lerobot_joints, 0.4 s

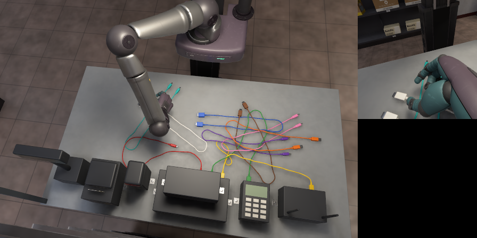R joints 42 73 35 97 129 -91 69, 292 -188 855, -38 -60 -71, -87 49 5, 17, tips 15 25 124, 15 70 125, 6 43 74, -10 40 66, -21 39 60. Torso joints 756. Base. Camera 834 95 1950, -38 -13 -91, -17 98 -7
{"j1.pos": 42.4, "j2.pos": 73.2, "j3.pos": 34.5, "j4.pos": 96.8, "j5.pos": 128.7, "j6.pos": -90.7, "j7.pos": 69.3, "grip.pos": 17, "thumb_x.pos": 14.6, "thumb_y.pos": 24.6, "thumb_z.pos": 124.4, "index_x.pos": 15.2, "index_y.pos": 69.5, "index_z.pos": 125.2, "middle_x.pos": 6.2, "middle_y.pos": 43.3, "middle_z.pos": 74.1, "ring_x.pos": -9.7, "ring_y.pos": 39.7, "ring_z.pos": 66.3, "little_x.pos": -21.4, "little_y.pos": 38.9, "little_z.pos": 59.5, "t1.pos": 755.7, "forward.pos": 0.0, "left.pos": 0.0, "turn_left.pos": 0.0}

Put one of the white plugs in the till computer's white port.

{"j1.pos": 44.5, "j2.pos": 76.0, "j3.pos": 31.6, "j4.pos": 94.9, "j5.pos": 126.2, "j6.pos": -88.4, "j7.pos": 67.6, "grip.pos": 17, "thumb_x.pos": 14.1, "thumb_y.pos": 25.0, "thumb_z.pos": 124.6, "index_x.pos": 15.1, "index_y.pos": 68.9, "index_z.pos": 125.1, "middle_x.pos": 6.1, "middle_y.pos": 43.4, "middle_z.pos": 74.4, "ring_x.pos": -9.7, "ring_y.pos": 39.8, "ring_z.pos": 66.4, "little_x.pos": -21.5, "little_y.pos": 39.3, "little_z.pos": 59.7, "t1.pos": 755.7, "forward.pos": 0.0, "left.pos": 0.1, "turn_left.pos": 0.0}
